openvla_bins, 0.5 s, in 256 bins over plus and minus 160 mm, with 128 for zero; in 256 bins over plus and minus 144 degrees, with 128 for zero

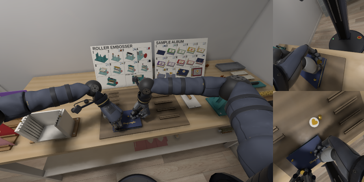R -21 140 600, -63 73 27, 62 27 74, 0, tips 16 41 124, 24 50 125, 5 46 123, -9 41 61, -21 40 55. L -115 177 564, 0 69 72, -80 -43 41, 12, tips 15 -33 124, 23 -58 125, 6 -61 125, -10 -43 56, -22 -42 51. Base. Head -10 46. Camera 575, 0 -70 -72

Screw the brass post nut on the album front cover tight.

128 128 128 128 128 128 0 128 128 128 128 128 128 128 128 128 128 128 128 128 128 128 129 127 129 128 166 167 0 128 130 129 128 127 129 128 127 128 128 128 128 128 128 128 128 128 128 128 128
